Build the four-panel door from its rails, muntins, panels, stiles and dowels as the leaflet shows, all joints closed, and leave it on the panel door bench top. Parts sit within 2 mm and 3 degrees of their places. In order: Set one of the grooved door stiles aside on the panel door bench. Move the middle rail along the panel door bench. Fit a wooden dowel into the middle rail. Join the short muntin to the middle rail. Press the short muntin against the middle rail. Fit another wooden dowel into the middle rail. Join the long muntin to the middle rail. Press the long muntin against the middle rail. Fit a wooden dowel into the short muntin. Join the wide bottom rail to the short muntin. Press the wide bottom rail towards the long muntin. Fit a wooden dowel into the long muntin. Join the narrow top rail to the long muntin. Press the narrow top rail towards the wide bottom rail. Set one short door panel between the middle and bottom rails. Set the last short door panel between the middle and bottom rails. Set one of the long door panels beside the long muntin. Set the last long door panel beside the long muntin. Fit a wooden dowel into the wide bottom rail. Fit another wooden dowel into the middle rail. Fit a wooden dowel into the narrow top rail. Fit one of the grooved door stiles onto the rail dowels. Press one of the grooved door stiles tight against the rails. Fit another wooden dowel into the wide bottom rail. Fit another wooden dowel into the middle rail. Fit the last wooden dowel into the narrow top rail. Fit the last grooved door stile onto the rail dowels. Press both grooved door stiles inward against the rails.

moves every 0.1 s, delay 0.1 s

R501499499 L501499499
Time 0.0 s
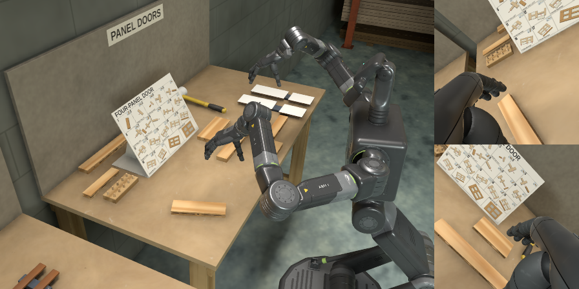C534 R552695650500600500403500524096t515488623i521606624m504606625r487607622l472604602e626683693 L511720555500600500597500476096t515512623i521394624m504394625r487393622l472396602e549703477

hold
Li501500500r500511501l500502501
Li502500500m501500500r500542494l502524507
Li502500500m502500500r502564467l506554496
Lr503551448l507561468
Ll504538454
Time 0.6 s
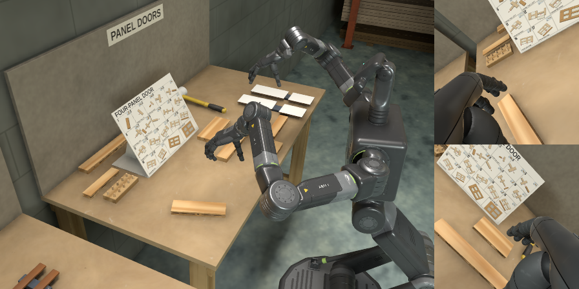C534 R552695650500600500403500524096t515488623i521606624m504606625r487607622l472604602e626683693 L511720555500600500597500476096t515512623i523395624m505394625r488450603l476437606e549703477

Ll502511463
Ll500500484
Lr500500495l501500494
Ll500500498
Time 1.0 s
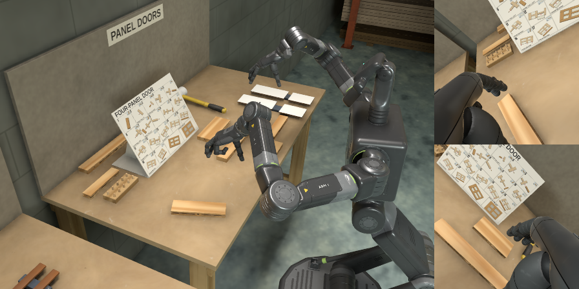C534 R552695650500600500403500524096t515488623i521606624m504606625r487607622l472604602e626683693 L511720555500600500597500476096t515512623i523394624m506394625r490460570l479461561e549703477

R500500496498500500500 Lr500499497
R499502491495500501500
R498505486491500501500
R497506480487500501500
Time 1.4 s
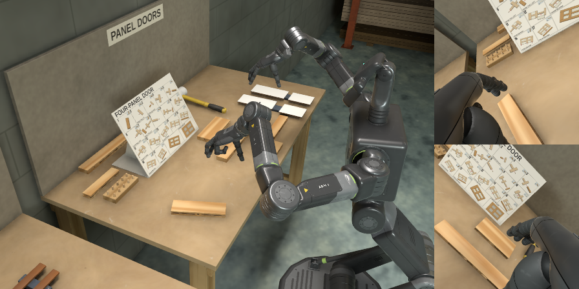C534 R552696647500600495403501524096t515488623i521606624m504606625r487607622l472604602e625684693 L511720555500600500597500476096t515512623i523394624m506394625r490460567l479461560e549703477

R496507475482500500500
R496507469478501500500
R497507465474502499500
R498505461470503498500
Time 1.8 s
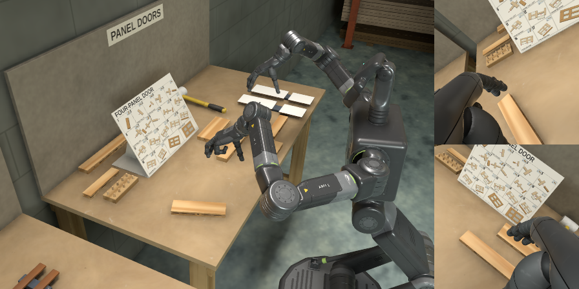C534 R550699636500595469403508524096t515488623i521606624m504606625r487607622l472604602e624689694 L511720555500600500597500476096t515512623i523394624m506394625r490459567l479461560e549703477

R500502459466504495500e495522503
R501497458461505492500
R502492458457507489500
R503485461455508486500e500525503
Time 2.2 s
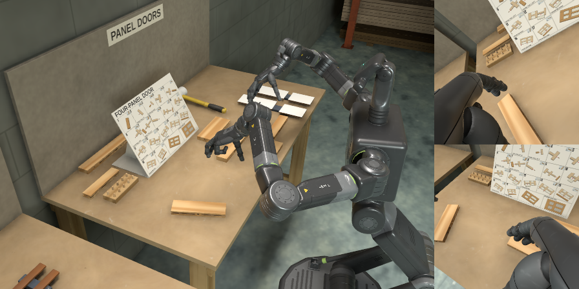C534 R550698617505568427406528521096t515488623i521606624m504606625r487607622l472604602e622697695 L511721555500600500597500476096t515512623i523394624m506394625r490459567l479461560e549703477

R504479466452509482500e500528502
R502474473448510478500e503529502
R499471484446510473500e506528502
R496469494443510469500e507529501
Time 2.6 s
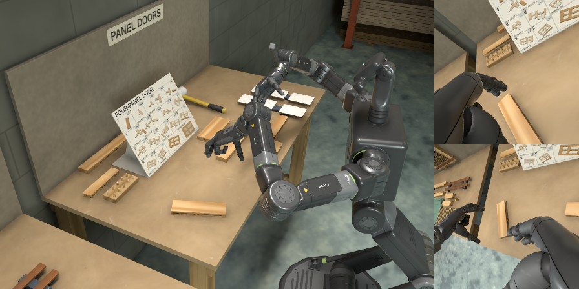C534 R551687603503505400422562501096t515488623i521606624m504606625r487607622l472604602e623708696 L511720555500600500597500476096t515512623i523394624m506394625r490459567l479461560e549703477

R492468507442509465500e509531501
R489467518439508461500e510530500
R487467528437505459500
R486469534437502460500
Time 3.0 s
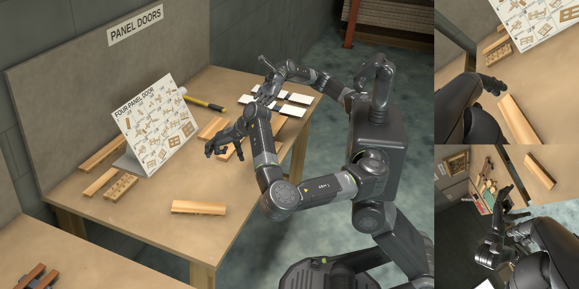C534 R547673607479442421452576456096t515488623i521606624m504606625r487607622l472604602e626717696 L511721555500600500597500476096t515512623i523394624m506394625r490459567l479461560e549703477

R485474537439500463500
R484482538443499465500
R481491539444499465500
R480502541445500465500e501509498
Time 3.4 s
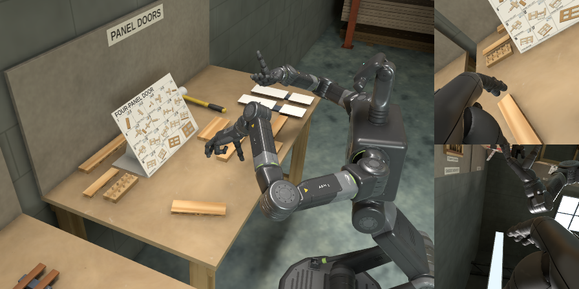C534 R538663624437424484485532407096t515488623i521606624m504606625r487607622l472604602e629724696 L511720555500600500597500476096t515512623i523394624m506394625r490459567l479461560e549703477

R480515541448502465500
R482528540452504466500
R486536536455506467500e503507499
R492544530458507467500e502508498
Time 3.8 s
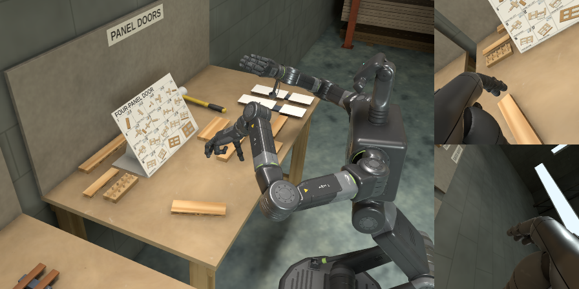C534 R528670642409470527483468407096t515488623i521606624m504606625r487607622l472604602e630726696 L511721555500600500597500476096t515512623i523394624m506394625r490459567l479461560e549703477

R498548523461507467500e502506499
R504551515465508468500e502504499
R511553509468508468500e502504499
R517551504471508469500e502504499
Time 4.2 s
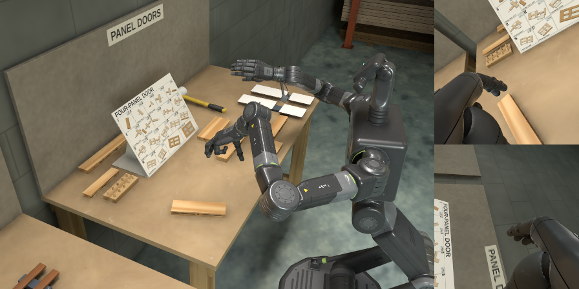C534 R526692653413533536451439438096t515488623i521606624m504606625r487607622l472604602e631729695 L511721555500600500597500476096t515512623i523394624m506394625r490459567l479461560e549703477

R522550501474508469500e501504499
R525544497477508471500e501503499
R529541495480507471500e500502499
R531535494483507473500e501502500
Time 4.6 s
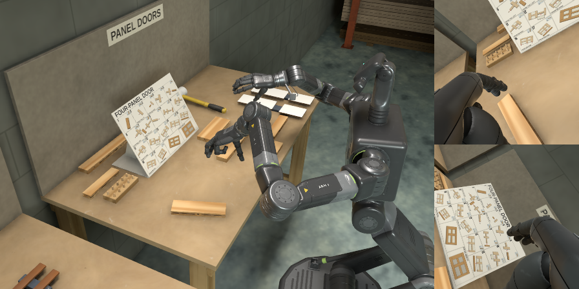C534 R537717653445581521418452470096t515488623i521606624m504606625r487607622l472604602e633731695 L511720555500600500597500476096t515512623i523394624m506394625r490459567l479461560e549703477

R531530493486506476500e501502500
R530525493489506478500e501502500
R529520494491505481500e500502499
R526516494493504483500e500502499
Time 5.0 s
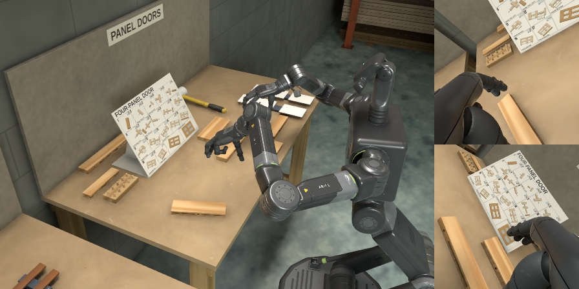C534 R550730651477597507404478484096t515488623i521606624m504606625r487607622l472604602e634732695 L511720555500600500597500476096t515512623i523394624m506394625r490459567l479461560e549703477

R523513495495503485500e500502500
R519509496496502488500e500501500
R515506497497502491500e500501500
R510503498498501494500e499501500
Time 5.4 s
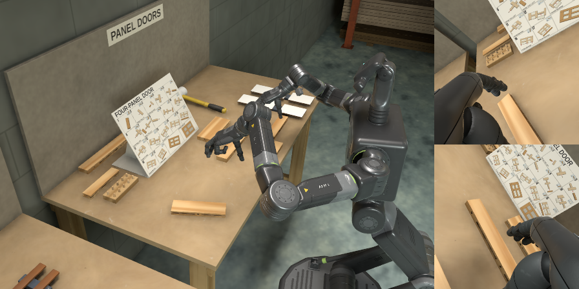C534 R559735649494600501401494489096t515488623i521606624m504606625r487607622l472604602e634732695 L511721555500600500597500476096t515512623i523394624m506394625r490459567l479461560e549703477

R506501498
R503500499500500499500
hold
hold
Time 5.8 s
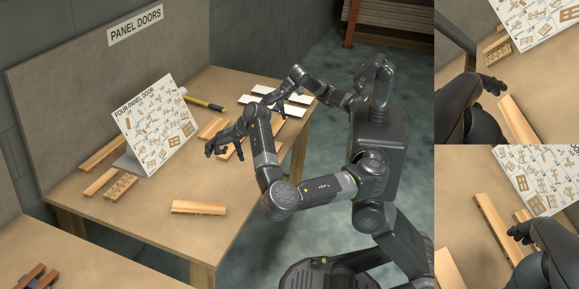C534 R562737649500600500401500490096t515488623i521606624m504606625r487607622l472604602e634732695 L511720555500600500597500476096t515512623i523394624m506394625r490459567l479461560e549703477

hold
hold
hold
R501498499
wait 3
B502498498
B508490490
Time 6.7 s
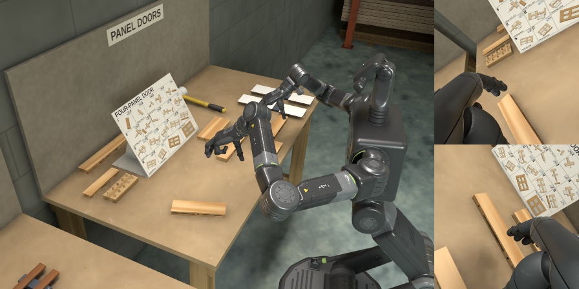C534 R562736649500600500401500490096t515488623i521606624m504606625r487607622l472604602e634732695 L511720555500600500597500476096t515512623i523394624m506394625r490459567l479461560e549703477

B517478478
B526466466
B532457458
R498502506 B534454455
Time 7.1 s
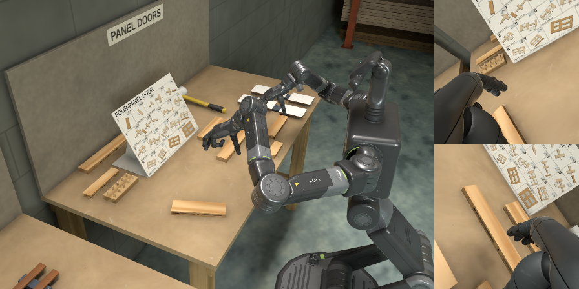C534 R564735660499600501400499495096t515488623i521606624m504606625r487607622l472604602e638732704 L508720570500600501596500471096t515512623i523394624m506394625r490459567l479461560e540703492

B533455457
B529461463
B521473473
B511486485
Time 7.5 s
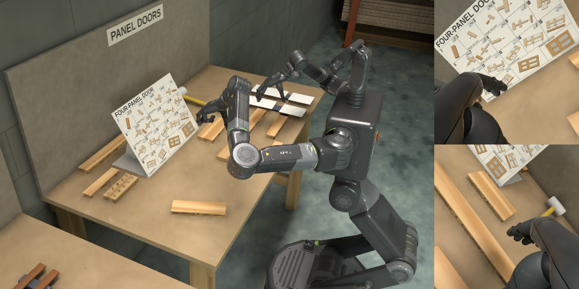C534 R567737693500600499400500507096t515488623i521606624m504606625r487607622l472604602e646732725 L500721610500600499591499459096t515512623i523394624m506394625r490459567l479461560e524703526

hold
hold
hold
hold
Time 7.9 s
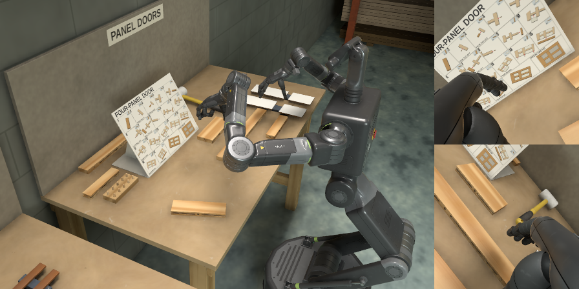C534 R569736697500600500400500510096t515488623i521606624m504606625r487607622l472604602e648732729 L500720616500600500590500457096t515512623i523394624m506394625r490459567l479461560e522703532

hold
hold
hold
hold
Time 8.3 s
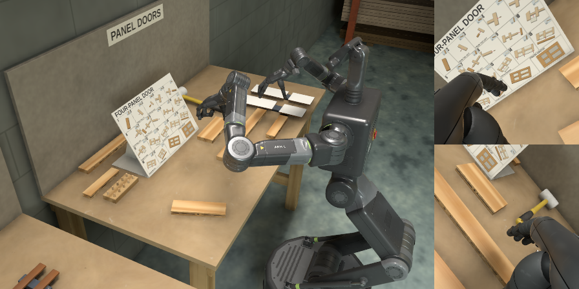C534 R569736698500600500400500510096t515488623i521606624m504606625r487607622l472604602e648732729 L500721617500600499590500457096t515512623i523394624m506394625r490459567l479461560e521703533

L506504506t500499500i501503501m500501500
L511511516t500494501i501510501m500507500
L517519526t500488501i500515501m500512500
L521522532t500486501i500512500m500512500
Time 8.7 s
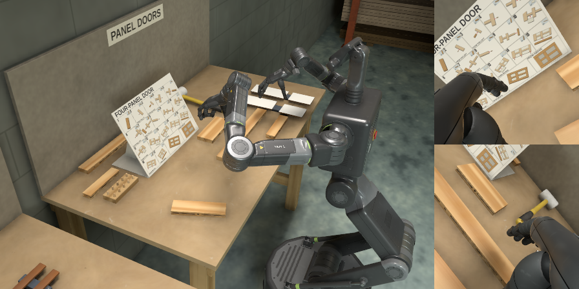C534 R569736698500600500400500510096t515488623i521606624m504606625r487607622l472604602e648732729 L502723620500600500590500457096t515511623i524399625m506396625r490459567l479461560e521704536

L524525536t500488500i500504500m500512500
L525526537t500496500i500504500m500505500
L525526537t500497500m500505500e500509535
L525526537t500494500m500501500r500500499l500500499
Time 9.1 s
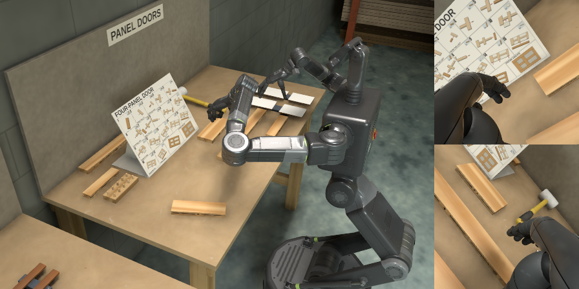C534 R569736698500600500400500510096t515488623i521606624m504606625r487607622l472604602e648732729 L510733634500600499590500457071t515496624i524410626m506410625r490459567l479461560e519708549

L524525537t500498500m500502500l501500500
L524526536501501500500t500496500i500502500m500502500
L525526537t500502500i501500500m500501500
L525526536i500499500
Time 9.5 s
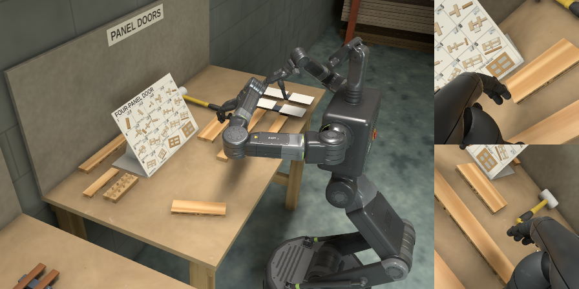C534 R569736698500600500400500510096t515488623i521606624m504606625r487607622l472604602e648732729 L521745652500600500590500456064t515492624i524413625m506413625r490459566l479461560e522714568

L524525536t500502500i500499500e513510538
L522524534e514508535
L518519527
L515514520
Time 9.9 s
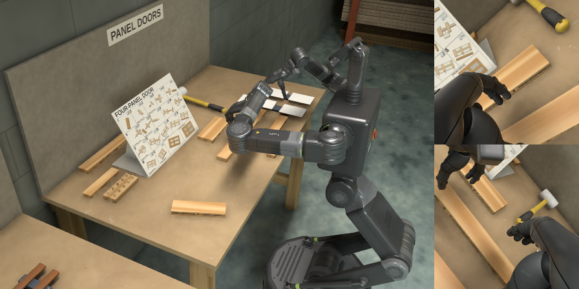C534 R569736698500600500400500510096t515488623i521606624m504606625r487607622l472604602e648732729 L530756667500600500590500456066t515494624i524413626m506413625r490459566l479461560e527718583

L508508510
L503502503
hold
hold
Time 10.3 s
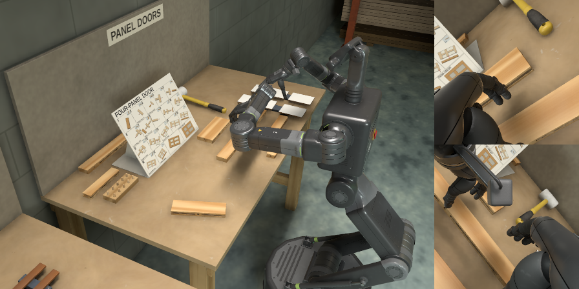C534 R569736698500600500400500510096t515488623i521606624m504606625r487607622l472604602e648732729 L533759672500600500590500456066t515494624i524413626m506413625r490459566l479461560e528719586

hold
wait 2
L500497498
hold
hold
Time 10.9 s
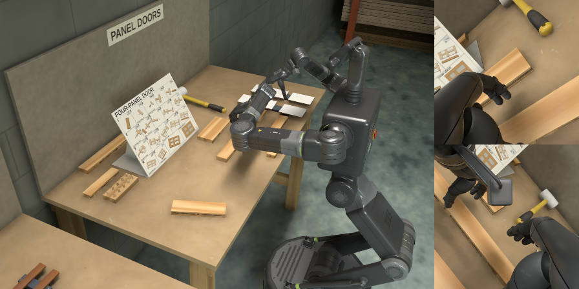C534 R569736698500600500400500510096t515488623i521606624m504606625r487607622l472604602e648732729 L533758671500600500590500456066t515494624i524413626m506413625r490459566l479461560e528719585

L501499498
hold
hold
L500504499
L500510500
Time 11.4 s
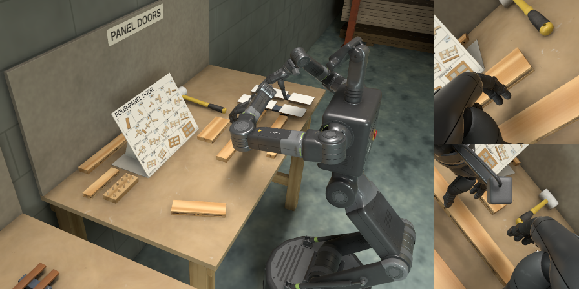C534 R569736698500600500400500510096t515488623i521606624m504606625r487607622l472604602e648732729 L533758671500600500590500456066t515494624i524413626m506413625r490459566l479461560e528719585

L500516500
L501518500
L501517500
L501514499
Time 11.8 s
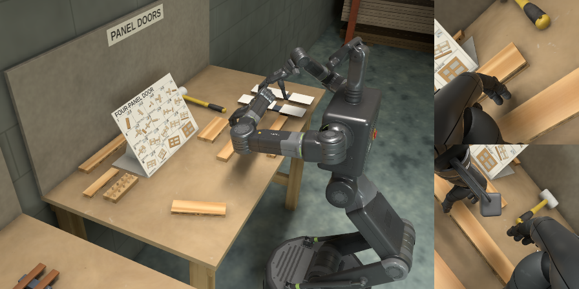C534 R569736698500600500400500510096t515488623i521606624m504606625r487607622l472604602e648732729 L533765672500600500590500456066t515494624i524413626m506413625r490459566l479461560e529722585

L500511499
L500508499
L500505499
L501504498
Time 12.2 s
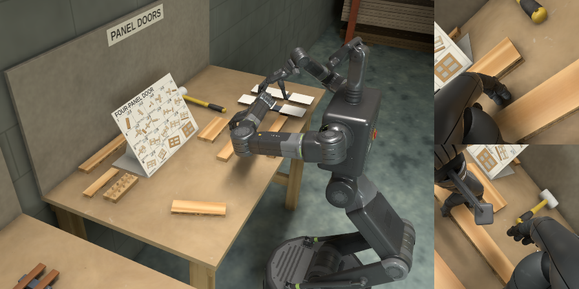C534 R569736698500600500400500510096t515488623i521606624m504606625r487607622l472604602e648732729 L533770672500600500590500456066t515494624i524413626m506413625r490459566l479461560e529725585

hold
hold
hold
L500498499m501500500
L500497499t500497500i500502500m500503500
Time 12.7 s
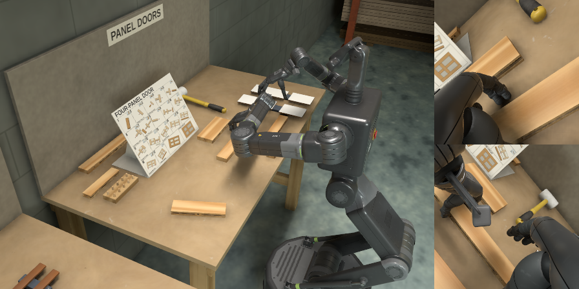C534 R569736698500600500400500510096t515488623i521606624m504606625r487607622l472604602e648732729 L533770672500600500590500456066t515494624i524413626m506413625r490459566l479461560e530726585

Lt500492500i500508500m500508500
Lt500488500i500512500m500512500
L501498498t500501500i500512500m500512500
Lt500501500i500508500
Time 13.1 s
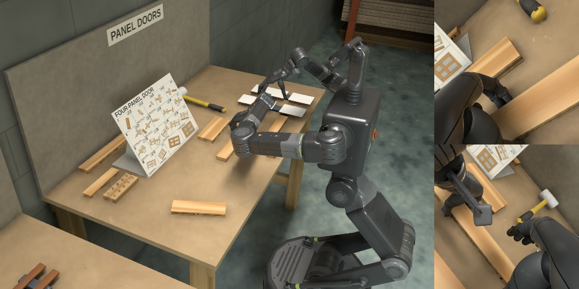C534 R569736698500600500400500510096t515488623i521606624m504606625r487607622l472604602e648732729 L533770672500600500590500456050t515487625i524422626m506422625r490459566l479461560e530726585

Lt501490499i499502499m500502499r500500499l500500499
Lt501475496i499506498m500506497r500500497l500500497
Lt502466492i499511497m500510496
L500497499t502471493i499514497m499513495r500500497l501500497
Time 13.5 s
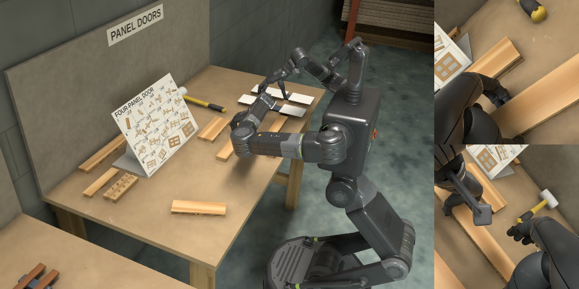C534 R569736698500600500400500510096t515488623i521606624m504606625r487607622l472604602e648732729 L533770672500600500590500456045t515483624i524424625m506424625r490460564l479461557e529726585

L500491499t502469492i498519496m499519495r500500497l501500497e499492502
L500484499i498520496
L501476499r500500497l500500498
L501471499t502468491i499518496r499500497l500500498
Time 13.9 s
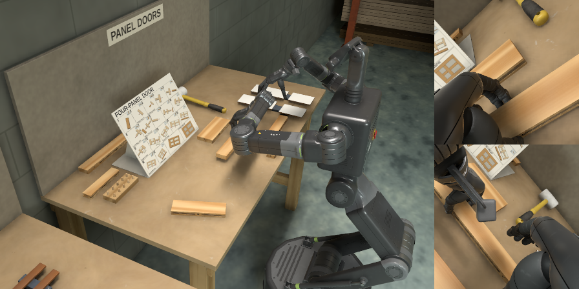C534 R569736698500600500400500510096t515488623i521606624m504606625r487607622l472604602e648732729 L533766672500600500590500456044t515484624i523426625m506426625r491460561l480461555e529723585

L501468499
L500469499
L500474499i498517496m500516494r500499498l500499499
L500480499
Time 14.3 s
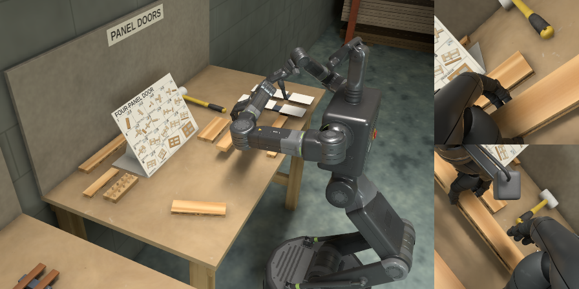C534 R569736698500600500400500510096t515488623i521606624m504606625r487607622l472604602e648732729 L533755672500600500590500456044t515485624i524426625m506426625r490460558l479461553e528718586

L501488498
Lr500499499l500499499
hold
hold
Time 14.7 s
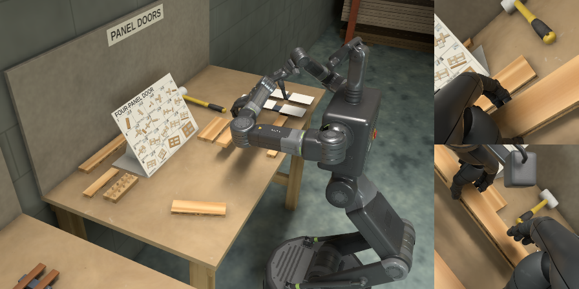C534 R569736698500600500400500510096t515488623i521606624m504606625r487607622l472604602e648732729 L533751672500600500590500456044t515485624i523426625m507426625r490459557l478459551e528716587

L494499488500497500500t503467491r500498499l500499499e496497493
L488499476500494500500
L481499463500490500500
L478500455500487500500e486492467
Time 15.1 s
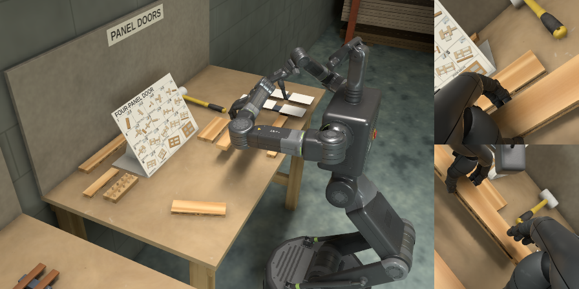C534 R569736698500600500400500510096t515488623i521606624m504606625r487607622l472604602e648732729 L529751664500600500593500463044t515485624i523426625m507426625r490457556l478458550e525716580

L475500450500485500500e486488462
L474499449500485500500e488492460
L475499449500485500500e491498460
L474499448499485500500e492490457
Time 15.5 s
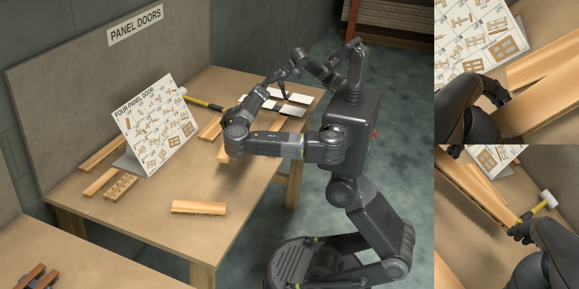C534 R569736698500600500400500510096t515488623i521606624m504606625r487607622l472604602e648732729 L520752646500600501598500481044t515485624i523426625m507426625r490457556l478458550e521713568

L474498448499485500500e495488458
L474497449499485500500e497485458
L474498449500485500500e500485459
L474498449500485500500e502490458
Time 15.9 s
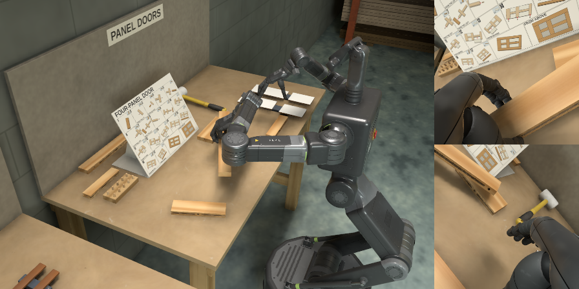C534 R569736698500600500400500510096t515488623i521606624m504606625r487607622l472604602e649732729 L510752625500600500600500502044t515485624i523426625m507426625r490457556l478458550e519709550

L474498448500485500500e504496458
L474498448500485500500e506500460
L474498449500485500500e508500462
L474497449500485500500e510499463
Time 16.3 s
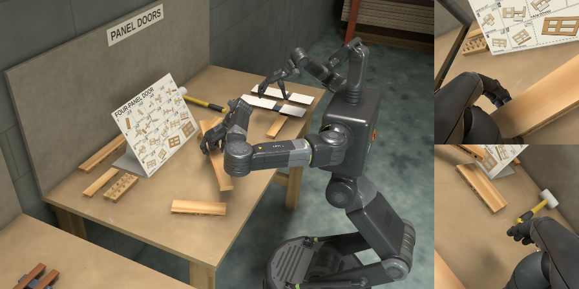C534 R569736698500600500400500510096t515488623i521606624m504606625r487607622l472604602e648733729 L499752604500600501597500523044t515485624i523426625m507426625r490457556l478458550e521707533

L475498449499485500500e511500466
L475498449499485500500e512500467
L474498449500485500500e513500469
L474499449500485500500e513500472
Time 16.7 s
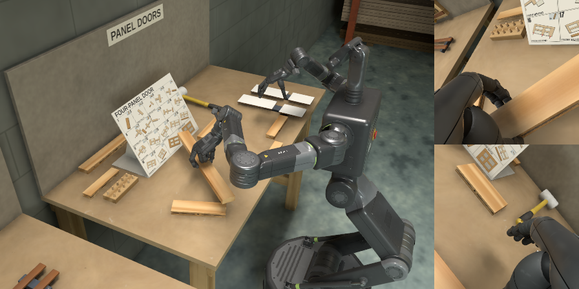C534 R569736698500600500400500510096t515488623i521606624m504606625r487607622l472604602e648732729 L487752581500600500589500546044t515485624i523426625m507426625r490457556l478458550e528707515

L475498450500485501500e513500475
L475498450499485501500e512499478
L474498449500485500500e512498480
L475499450500486500500
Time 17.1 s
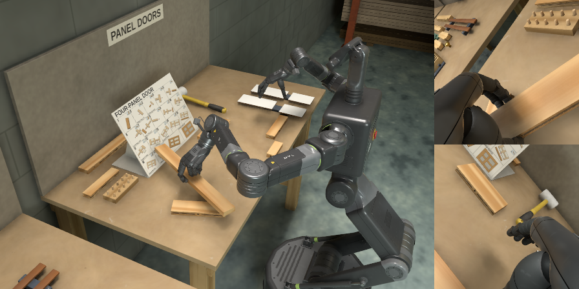C534 R569736698500600500400500510096t515488623i521606624m504606625r487607622l472604602e648732729 L478752562500600500579500562044t515485624i523426625m507426625r490457556l478458550e532707507

L475500450500485501500
L475502450499485501500
L474503450500485500500
L474504450500485500500
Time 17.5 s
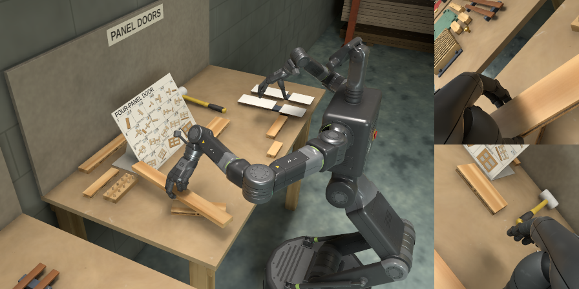C534 R569736698500600500400500510096t515488623i521606624m504606625r487607622l472604602e649732729 L466753539500600500562500578044t515485624i523426625m507426625r490457556l478458550e536707501

L475506450500485500500
L476507452499486501500e500500500
L480510460499488501500e498502503
L484513468500490501500
